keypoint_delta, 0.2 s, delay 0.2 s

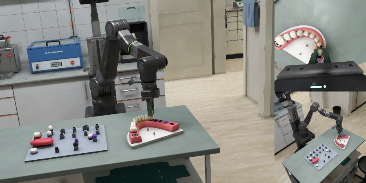R 10 606 1590, 0 100 0, 28 0 96, 18. Base. Camera 1567, -3 30 95, 100 8 0

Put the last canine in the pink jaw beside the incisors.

R500503501506500518495500483 B500500500
